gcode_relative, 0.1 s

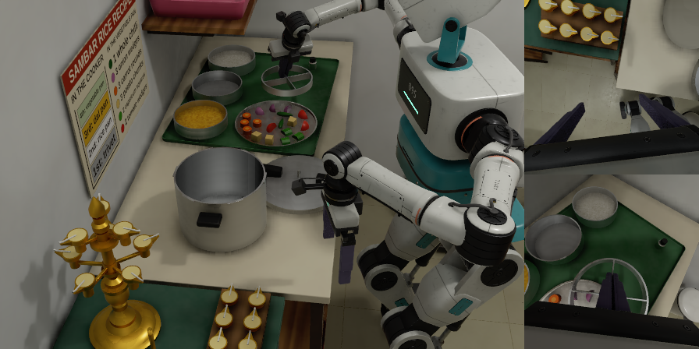R 342 -612 108, 8 -47 -88, -99 -17 0, 2. L 390 275 158, 0 0 -100, 0 -100 0, 128. Base. Camera 684 1256 1190, -11 -78 -62, -99 16 -3

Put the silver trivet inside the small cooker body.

T1 G91 G1 X13.2 Y24.2 Z6.2 A-0.2 B-0.1 C2.1 S0.0
